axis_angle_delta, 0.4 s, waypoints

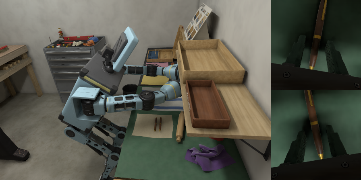R 737 49 15, 48 2 -88, 6 -100 0, 36. L 796 195 20, 46 0 -89, -2 -100 -1, 36. Base. Camera 511 -1073 833, -15 84 -52, 99 13 -8

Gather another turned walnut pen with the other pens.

right position: 0.0 0.0 -0.2; rotation: 0.08 0.98 0.17 0.9; gripper: 2.7
left position: 0.0 -0.1 -0.1; gripper: 2.6
base: -0.1 0.0 0.0
